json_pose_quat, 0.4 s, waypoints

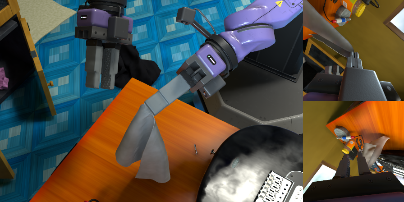R 785 -181 928, 70 32 -63, -71 38 -60, 24. L 795 -61 957, 89 -37 -25, 38 32 87, 2. Camera 1127 122 1480, -52 -30 -80, -52 86 2
{"right": {"position": [0.785, -0.181, 0.928], "rotation": [0.419, -0.549, 0.717, -0.095], "gripper": 0.024}, "left": {"position": [0.795, -0.061, 0.957], "rotation": [0.572, 0.541, 0.578, 0.215], "gripper": 0.002}}

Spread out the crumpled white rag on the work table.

{"right": {"position": [0.783, -0.179, 0.926], "rotation": [0.422, -0.537, 0.725, -0.088]}, "left": {"position": [0.795, -0.058, 0.958], "rotation": [0.569, 0.535, 0.584, 0.220], "gripper": 0.000}}
